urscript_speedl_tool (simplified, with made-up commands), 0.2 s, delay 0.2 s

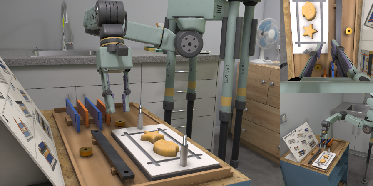R -51 197 716, 12 94 -32, -93 -1 -37, 29. Base. Camera 1095, 0 22 98, 100 -2 0

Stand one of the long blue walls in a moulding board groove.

speedl(in_tool([-0.173, 0.098, -0.115, 0.00, 0.52, 0.01]), a=5)
rq_move(220)
set_base([0.000, 0.000, 0.00])
